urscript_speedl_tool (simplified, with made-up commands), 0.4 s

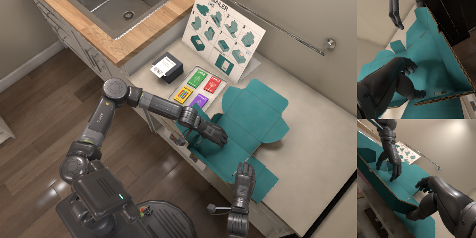R 158 1135 307, 16 79 59, 20 -61 76, 77, tips 15 -1 124, 21 91 125, 4 92 125, -13 92 122, -27 90 109. L 59 1181 486, 12 97 22, -87 -1 50, 69, tips 15 -7 125, 21 -95 125, 5 -87 125, -12 -87 122, -27 -88 110. Base. Camera 1979, -8 89 45, 100 9 0

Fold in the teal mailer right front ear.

right: speedl(in_tool([0.074, 0.099, 0.043, 0.23, 0.06, 0.01]), a=5)
right: rq_move(59)
right: set_thumb([0.000, 0.003, -0.001])
right: set_index([0.000, 0.000, 0.000])
right: set_middle([0.000, 0.000, 0.000])
right: set_ring([0.000, 0.000, 0.000])
right: set_little([0.000, 0.000, 0.000])
left: speedl(in_tool([0.000, -0.001, 0.000, 0.00, 0.00, 0.00]), a=5)
left: rq_move(84)
left: set_thumb([0.000, 0.000, 0.000])
left: set_index([-0.002, 0.016, 0.001])
left: set_middle([0.000, 0.000, 0.000])
left: set_ring([0.000, 0.000, 0.000])
left: set_little([0.000, 0.000, 0.000])
set_base([0.000, 0.000, 0.000])
